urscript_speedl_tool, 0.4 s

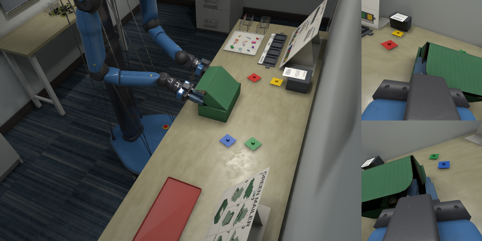R 22 998 1060, 85 28 -44, -48 8 -87, 22. L 123 991 1237, 88 31 -36, -36 -7 -93, 2. Base. Camera 1923, -6 73 68, 100 8 0

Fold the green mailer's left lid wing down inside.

speedl(in_tool([0.022, 0.011, -0.133, 0.14, -0.23, -0.55]), a=5) # right
rq_move(168) # right
speedl(in_tool([0.000, 0.000, 0.000, 0.00, 0.00, 0.00]), a=5) # left
rq_move(255) # left
set_base([0.000, 0.000, 0.000])
